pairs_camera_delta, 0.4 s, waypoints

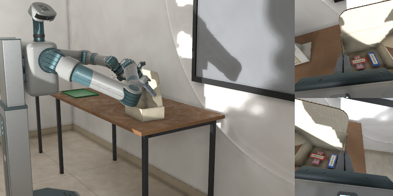R 40 -22 2401, 56 64 52, 56 16 -81, 2. L -76 -63 2600, 61 65 45, 43 20 -88, 2. Base. Camera 652, 0 -98 -21

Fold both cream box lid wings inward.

R: position x=-20 y=+20 z=+4 rotation rx=+8.8 ry=+11.9 rz=-7.2 grip=-2 | L: position x=-10 y=+23 z=-10 rotation rx=+3.9 ry=-7.1 rz=-14.3 grip=-2 | base forward=+0 left=+0 turn_left=+0.0
